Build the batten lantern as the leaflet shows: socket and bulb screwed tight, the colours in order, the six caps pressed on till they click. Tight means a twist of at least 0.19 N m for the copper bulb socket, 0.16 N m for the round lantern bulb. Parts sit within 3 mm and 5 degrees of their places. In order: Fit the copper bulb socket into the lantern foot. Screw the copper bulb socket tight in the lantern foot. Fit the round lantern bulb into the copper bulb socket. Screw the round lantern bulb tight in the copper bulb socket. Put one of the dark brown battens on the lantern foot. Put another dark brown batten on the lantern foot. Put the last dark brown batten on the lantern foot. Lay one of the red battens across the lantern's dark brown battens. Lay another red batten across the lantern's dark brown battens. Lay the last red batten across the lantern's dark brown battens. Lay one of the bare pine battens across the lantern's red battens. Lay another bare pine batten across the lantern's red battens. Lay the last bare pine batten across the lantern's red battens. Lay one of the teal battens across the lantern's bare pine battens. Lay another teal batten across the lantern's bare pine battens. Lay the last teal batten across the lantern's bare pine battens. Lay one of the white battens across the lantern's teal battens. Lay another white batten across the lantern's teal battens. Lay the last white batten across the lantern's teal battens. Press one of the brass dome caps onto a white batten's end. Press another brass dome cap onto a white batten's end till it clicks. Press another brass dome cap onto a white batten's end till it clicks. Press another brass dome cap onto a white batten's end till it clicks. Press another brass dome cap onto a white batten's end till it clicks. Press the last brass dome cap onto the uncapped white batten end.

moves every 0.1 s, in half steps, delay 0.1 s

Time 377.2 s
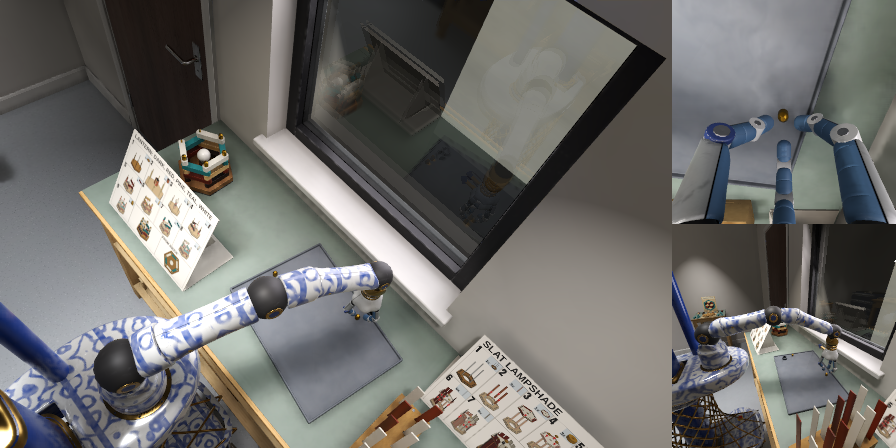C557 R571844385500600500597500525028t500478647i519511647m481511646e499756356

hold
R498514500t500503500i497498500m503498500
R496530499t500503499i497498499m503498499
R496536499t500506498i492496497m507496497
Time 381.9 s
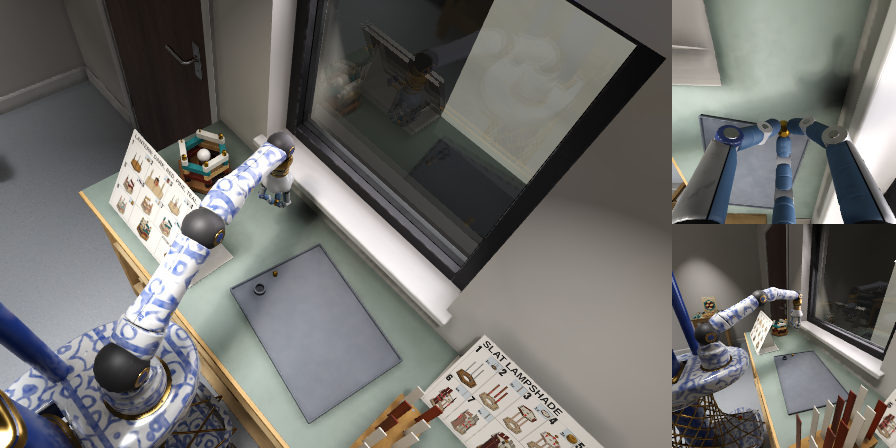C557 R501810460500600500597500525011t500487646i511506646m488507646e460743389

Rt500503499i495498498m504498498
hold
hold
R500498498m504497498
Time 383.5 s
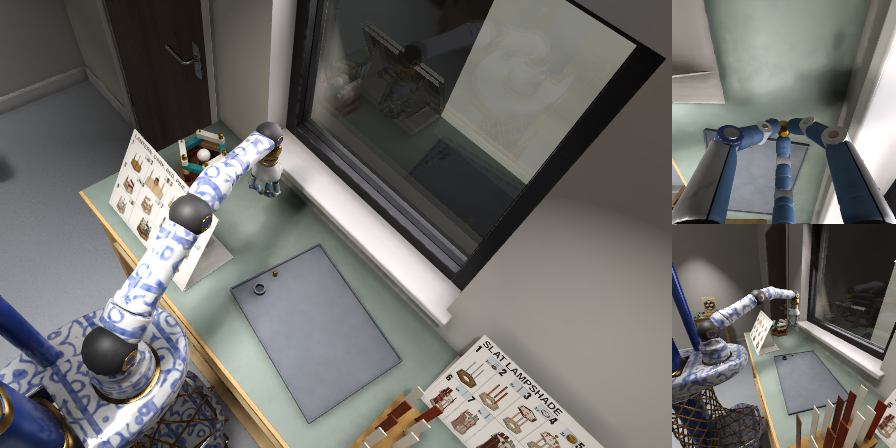C557 R491810470500600500597500525011t500487646i511506646m487507646e451742399

B500544500
B501547500
B501549500
B500551500
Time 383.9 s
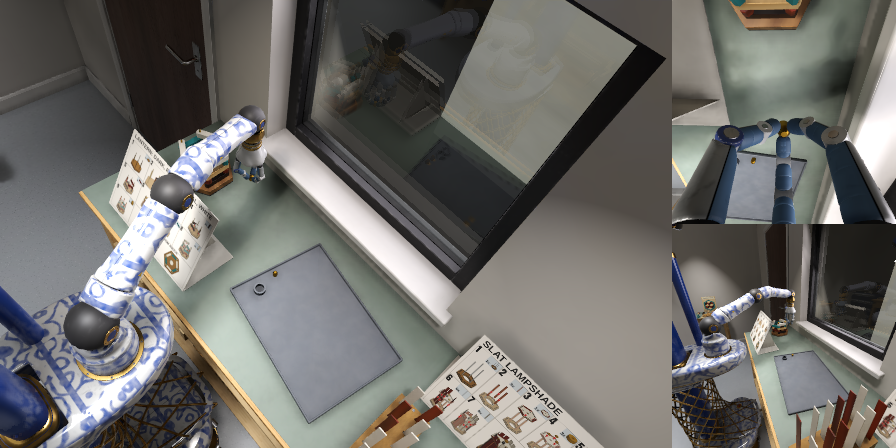C557 R478810484500600500597500525011t500487646i511506646m487507646e437742413

B500552501
B501552501
B501552500
B500551500
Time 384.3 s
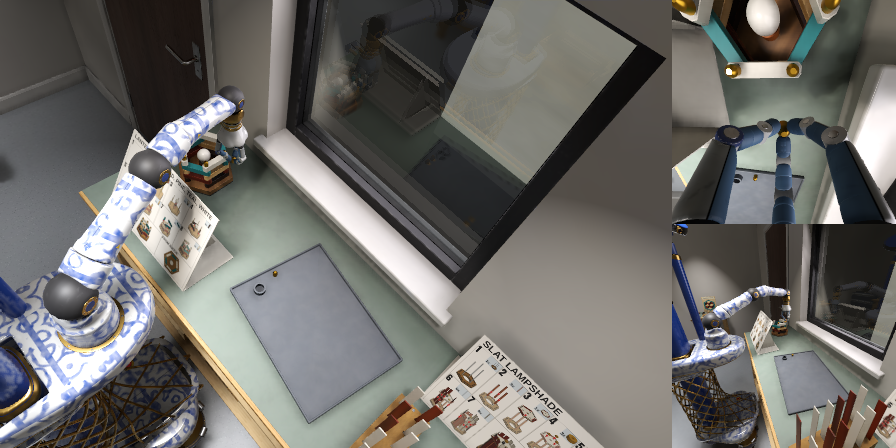C557 R462810500500600500597500525011t500487646i511506646m487507646e422742430

B500549500
B501547500
B501544500
B500540500
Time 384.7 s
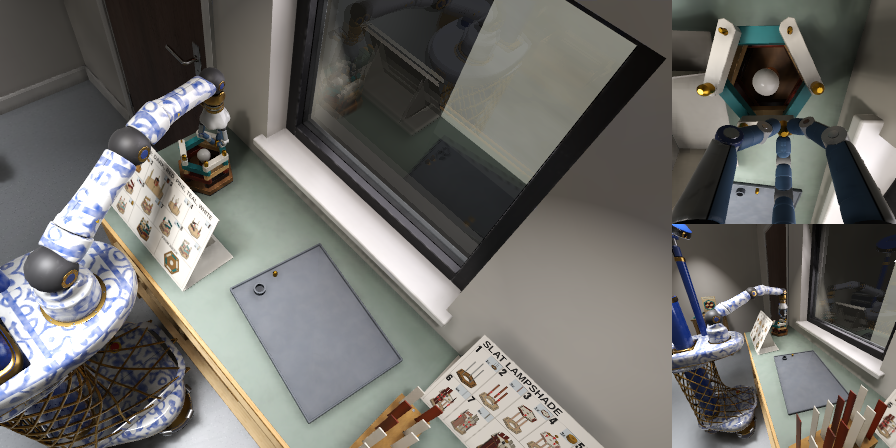C557 R447810516500600500597500525011t500487646i511506646m487507646e407742445

B500536500
B501532500
B501527500
B500522500
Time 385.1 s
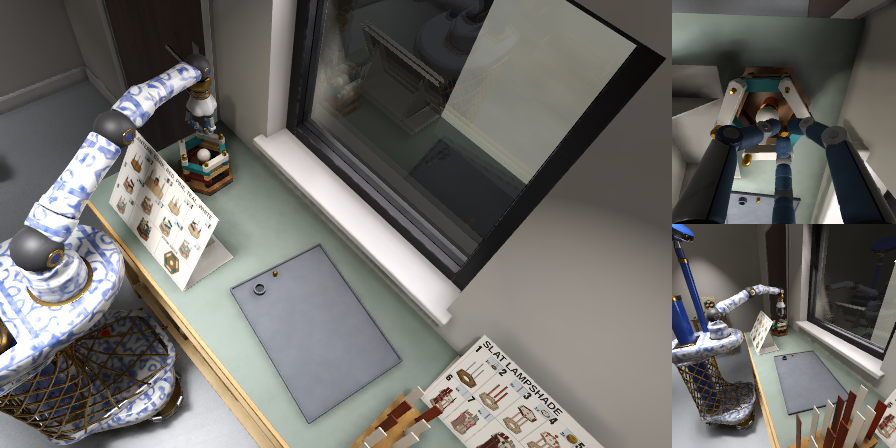C557 R436810528500600500597500525011t500487646i511506646m487507646e395742457

B500516500
B500510500
B500505500
hold
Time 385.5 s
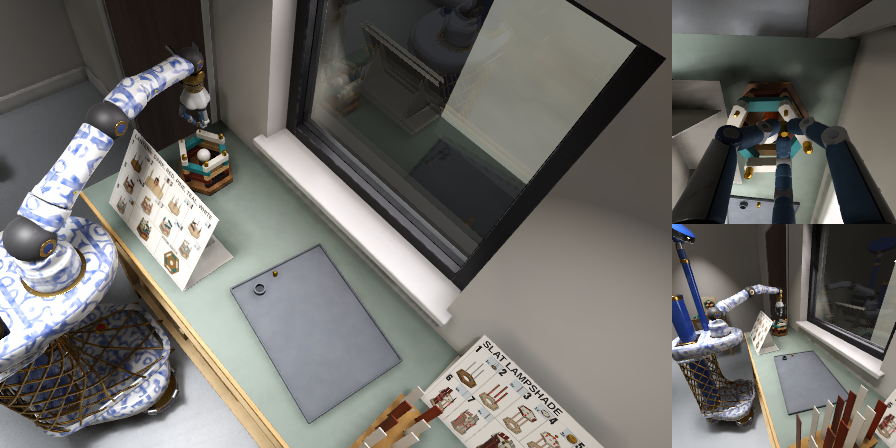C557 R431810533500600500597500525011t500487646i511506646m487507646e390742463

hold
hold
R502518500
R504534501
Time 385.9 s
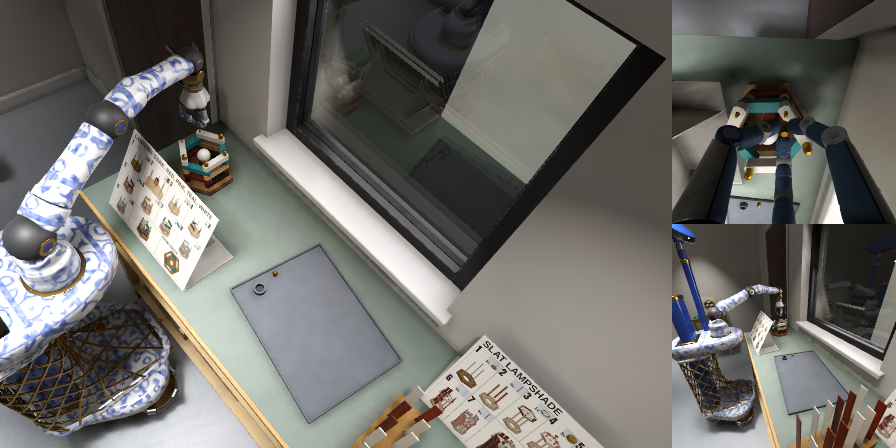C557 R431811534500600500597500525011t500487646i511506646m487507646e390742463

R503530503
R502516500
R500512500
R500514500
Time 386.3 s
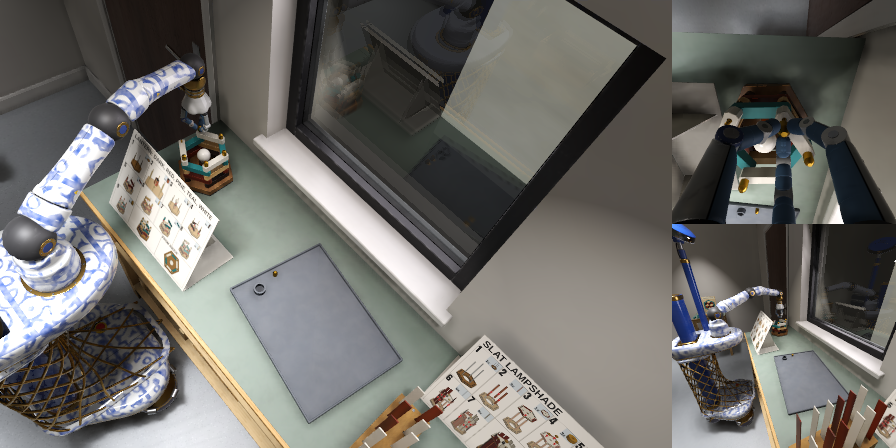C557 R431816534500600500597500525011t500487646i511506646m487507646e391745464

hold
R500510500t500504498i495497497m507498497
hold
hold
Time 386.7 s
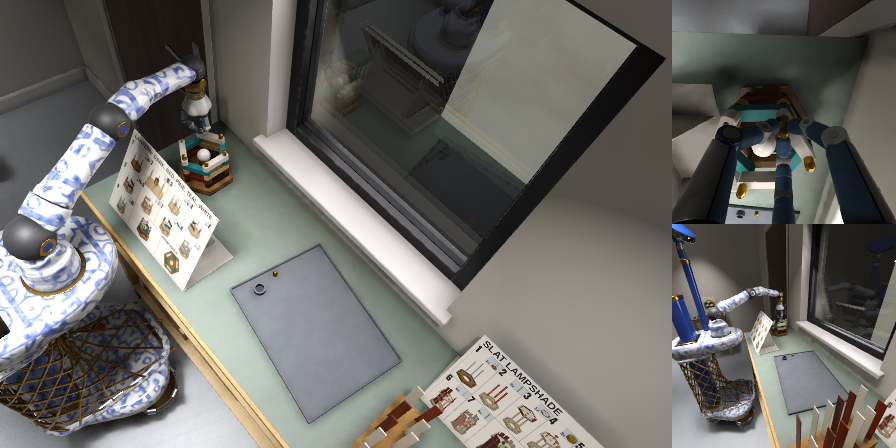C557 R431818534500600500597500525012t500487646i511506646m487507646e391745464

R500506500t500506497i492496496m508495496
R500514500t500510495i486493492m513492492
R500516500t500512493i483491490m516490490
R500516498t500513493i483491489m517490489
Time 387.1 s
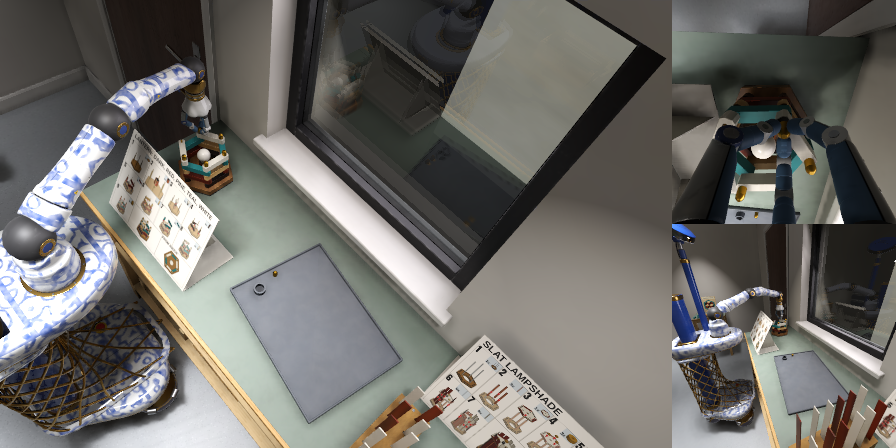C557 R431820534500600500597500525010t500487645i511506646m488507645e391745464

R500516498m516490490
hold
hold
Ri483492490m515490491
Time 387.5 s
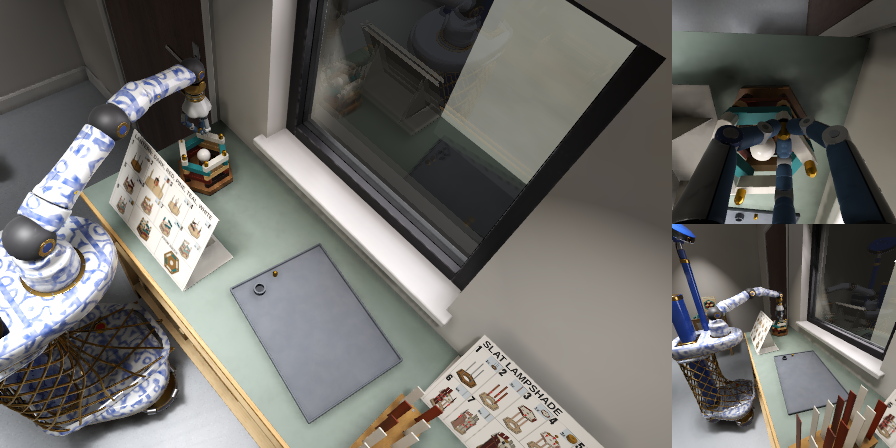C557 R431820534500600501597499525010t500487645i511505645m489507645e391745464

hold
hold
R500500498t500510495i487495493m511492494
R500490498t500507497i489497496m508494496
R500484498t500506497i492498497m506495497
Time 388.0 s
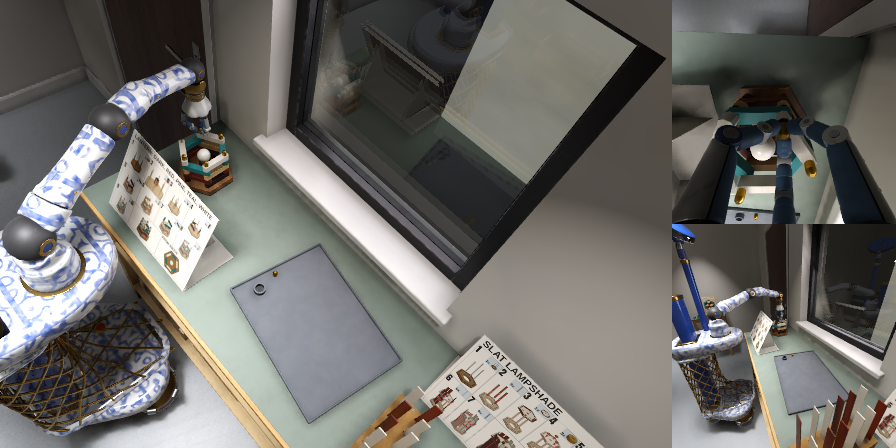C557 R431820534500600500597500525010t500487645i511506645m488507645e391745464

R500478498t500505498i493498498m505496498
Rt500504498i494498497m504497498
R500496498t500501500i497497498
Ri499498499m500501500
